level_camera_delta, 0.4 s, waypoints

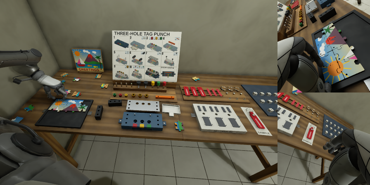R 577 335 94, 0 100 0, 34 0 94, 104, tips 9 -10 133, 25 112 135, 7 113 135, -11 113 131. L -477 522 525, 0 99 -12, -100 0 -1, 25, tips 15 -22 122, 17 -79 124, 7 -47 79, -11 -44 69. Base. Head 28 42. Camera 1385, 0 67 74, 100 0 0

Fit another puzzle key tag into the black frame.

R500500500500500500500 L500469499500500500506t499504500i499496500m500500501r500501501
